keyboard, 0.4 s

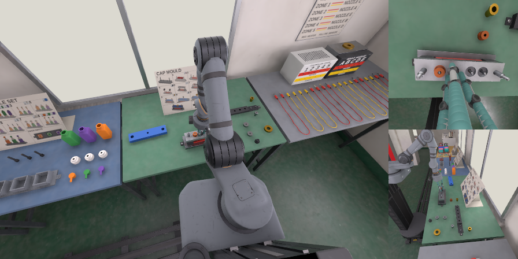R 40 796 501, -2 99 16, 47 -13 87, 24. Base. Head -8 57. Camera 893, 0 84 55, 100 0 0

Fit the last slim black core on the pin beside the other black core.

> d1 r3 z9
